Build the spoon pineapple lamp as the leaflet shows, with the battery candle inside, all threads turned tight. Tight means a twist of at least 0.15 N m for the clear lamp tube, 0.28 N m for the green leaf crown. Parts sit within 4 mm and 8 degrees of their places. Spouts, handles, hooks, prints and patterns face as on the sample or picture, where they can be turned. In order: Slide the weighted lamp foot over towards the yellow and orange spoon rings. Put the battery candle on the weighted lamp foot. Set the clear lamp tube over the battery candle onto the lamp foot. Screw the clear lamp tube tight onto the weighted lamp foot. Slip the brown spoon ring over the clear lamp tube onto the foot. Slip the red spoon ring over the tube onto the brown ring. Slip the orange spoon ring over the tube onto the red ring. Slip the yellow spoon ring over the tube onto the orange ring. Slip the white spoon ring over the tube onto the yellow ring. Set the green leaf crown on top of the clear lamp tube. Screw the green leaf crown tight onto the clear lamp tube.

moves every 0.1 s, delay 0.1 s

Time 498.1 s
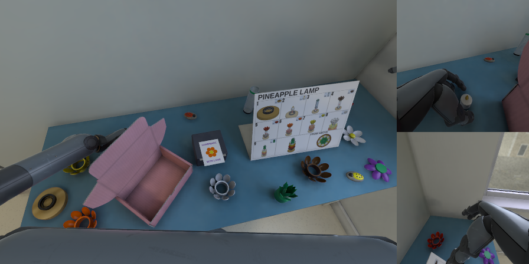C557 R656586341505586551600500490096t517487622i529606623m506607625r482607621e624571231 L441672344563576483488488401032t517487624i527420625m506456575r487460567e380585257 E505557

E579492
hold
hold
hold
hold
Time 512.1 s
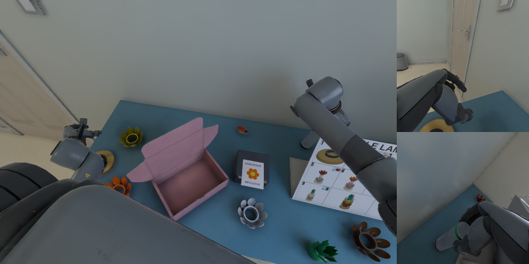C555 R616643351500600499600500494035t517519624i526572625m506571625r485571621e594587262 L394646350519573566596500473025t517482624i526425625m506457574r487460566e416607222 E525555

Rt501509498i500497498m500502499
Rt502517496i500494497m500501498
Rt502515497i499492498m500497499
R500494500500499500500t502515497i499487498m500493499r500497500
R499483500500497500500
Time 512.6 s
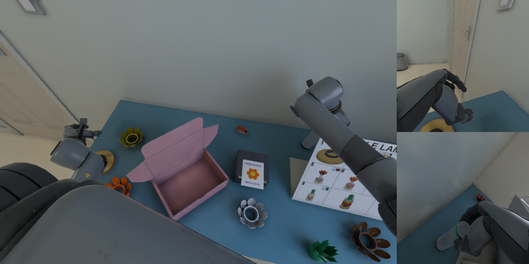C555 R616643351500600499600500495034t517522623i526573624m506572624r486568621e594587262 L394646350519573566596500473025t517482624i526425625m506457574r487460566e416607222 E525555

R497473499500492500500e515492492
R494470498500486501500t501513498i499490498m500496499e520491487
R491468497500482501500t502515497i499489497m500495498e521491484
R488469497500481500500t502517496i499488497
R487468498500481500500t502519495i499487497
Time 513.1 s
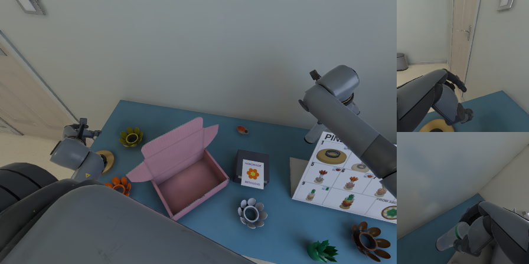C555 R613629350500600499599500517033t517521623i526571625m506570625r486565621e601583257 L394646350519573566596500473025t517482624i526425625m506457574r487460566e416607222 E525555

R486469498500481500500i499488497
R486467498500480500500t502519496
R486467498500480501500
R485466498500481501500e512485492
R485465498500481500500
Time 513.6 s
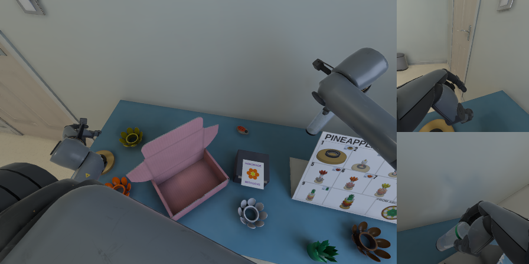C555 R606611349500600500586500551033t516521623i526571625m506571624r486565621e609578250 L394646350519573566596500473025t517482624i526425625m506457574r487460566e416607222 E525555

R485464497500481500500
R485463497500480501500
R486464496500480501500
R486465493500481500500
R486466491500481500500
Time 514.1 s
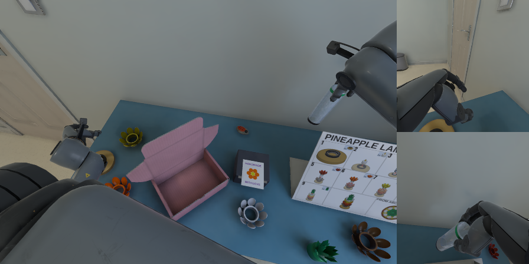C555 R598593348500600499562500578033t516521623i526571625m506571624r486565621e614571247 L394646350519573566596500473025t517482624i526425625m506457574r487460566e416607222 E525555

R486467490500481500500
R486469488500480500500
R487472485500480501500e508487488
R488475484500482501500t504519496i499487497
R489479484500484500500
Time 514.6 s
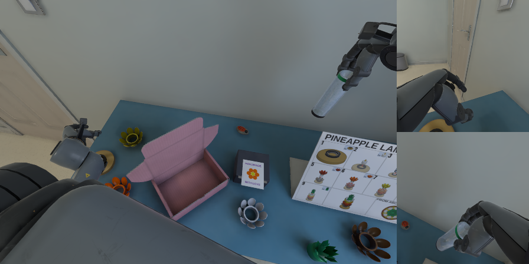C555 R590575340500600500527500596033t516521623i526571625m506571624r486565621e618564241 L394646350519573566596500473025t517482624i526425625m506457574r487460566e416607222 E525555

R491484486500487500500
R493488489499490500500
R495492493499493501500
hold
hold
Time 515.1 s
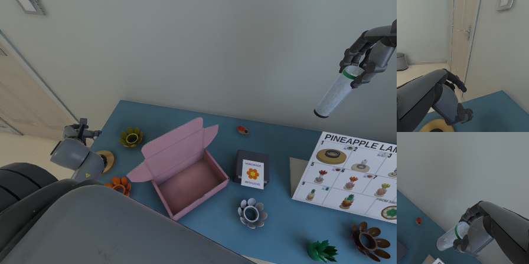C555 R587570335500600499511501599033t517521623i526572625m506571624r486565621e620562238 L394646350519573566596500473025t517482624i526425625m506457574r487460566e416607222 E525555

hold
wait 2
B500500502
B500500507
B500500515
B500500523
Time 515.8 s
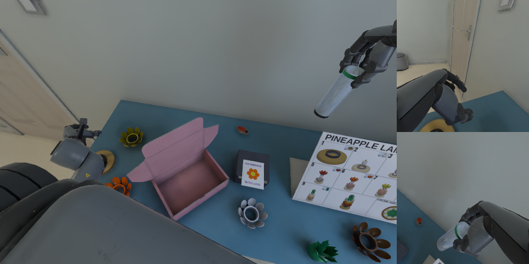C555 R587570335500600499511501599033t517521623i526572625m506571624r486565621e620562238 L394646350519573566596500473025t517482624i526425625m506457574r487460566e416607222 E525555

L499500500 B500500531
R499499501 B500500538
Rt501519496m500495499 L499500499 B500500545
R499500500 L499500499 B500500550
R499500500 B500500557
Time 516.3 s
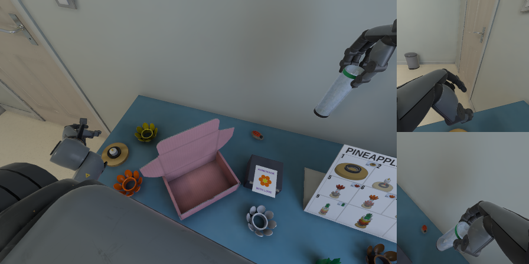C555 R587569335500600499511501599033t517521623i526572625m506571624r486565621e620562238 L394646350519573566596500473025t517482624i526425625m506457574r487460566e416607222 E525555

B500500562
B500500568
L499500500 B500500572
L499500499 B500500576
R499499500 B500500579
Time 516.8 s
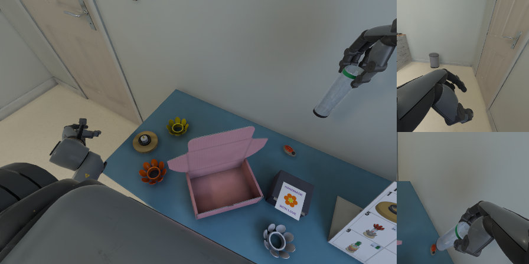C555 R586570336500600499511501599033t516521623i526571625m506571625r486565621e619562238 L394646350519573566596500473025t517482624i526425625m506457574r487460566e416607222 E525555

Rt504518496 B500500581
B500500584
B500500586
B500500586
B500500585
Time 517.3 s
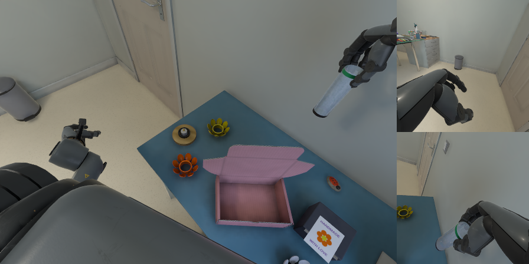C555 R586570336500600499511501599033t517521624i526571625m506571625r486565621e619562238 L394646350519573566596500473025t517482624i526425625m506457574r487460566e416607222 E525555

B500500584
B500500583
B500500582
B500500578
B500500573
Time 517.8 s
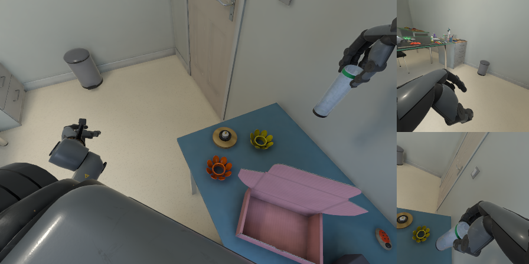C555 R586570336500600499511501599033t517521624i526571625m506571625r486565621e619562238 L394646350519573566596500473025t517482624i526425625m506457574r487460566e416607222 E525555

B500500570
B500500565
L500500500 B500500559
B500500552
R501500499t501519496 B500500547
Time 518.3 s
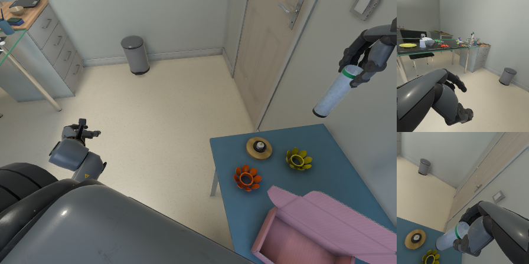C555 R586569336500600499511501599033t517521624i526571625m506571625r486565621e620562238 L394646350519573566596500473025t517482624i526425625m506457574r487460566e416607222 E525555

L501499500 B500500540
B500500533
L501500500 B500500525
R501500499 B500500517
L501500501 B500500510
